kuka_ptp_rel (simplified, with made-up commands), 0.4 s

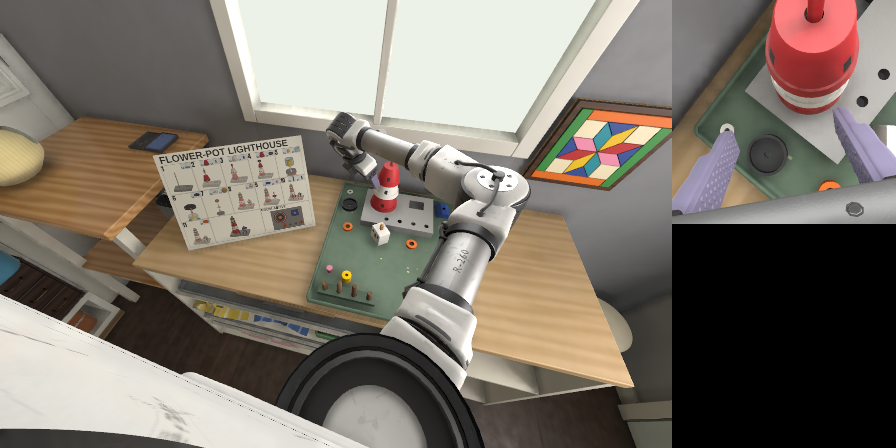R joints 24 93 -98 87 -113 87 100, 862 130 164, 37 -26 -89, -58 -82 0, 75. Torso joints 671. Base. Camera 243 25 697, 60 20 -78, 32 -95 0

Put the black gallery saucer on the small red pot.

PTP_REL {A1 -8.77, A2 -6.08, A3 -0.96, A4 -13.05, A5 1.19, A6 1.01, A7 8.59}
